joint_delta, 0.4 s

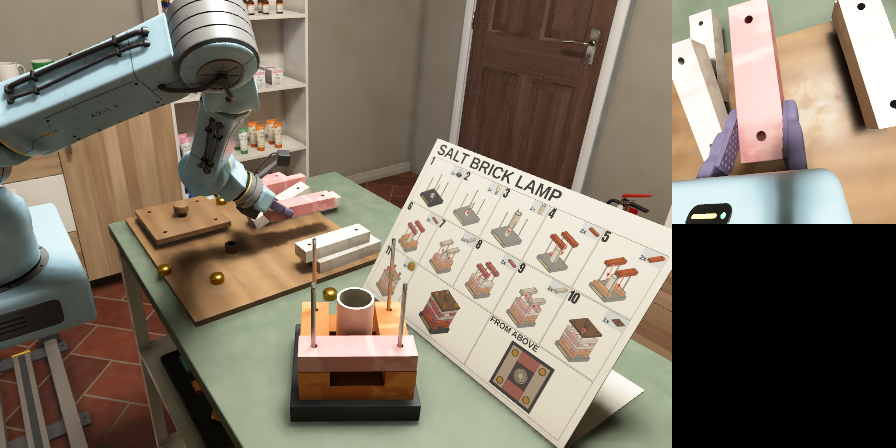R joints 40 63 48 133 42 -74 151, 569 -15 87, 78 -5 -62, -6 -100 1, 40. Torso joints 576. Base. Camera 119 -842 544, 51 73 -46, 83 -56 2

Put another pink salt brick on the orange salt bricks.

R588371536539548576499490 B500500500
